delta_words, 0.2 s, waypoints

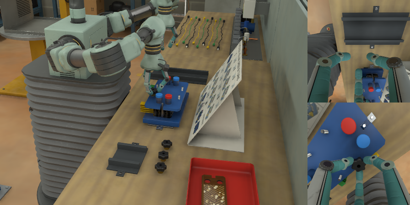R 4 586 1251, 2 100 -5, -100 2 -4, 27, tips 0 -22 145, 19 10 146, -18 13 145. L 53 517 1590, 0 100 0, 96 0 29, 43, tips 0 29 147, 26 -15 146, -25 -15 146. Base. Camera 692, 1 46 89, 100 -1 0

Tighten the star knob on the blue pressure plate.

R left 1 up 1 away 1 tipaway 1 cw 61 tipright 3 close 14t500530482i461481468m535476471 L away 1 ccw 1 open 1t500501500i500500500m500500500 B500501500
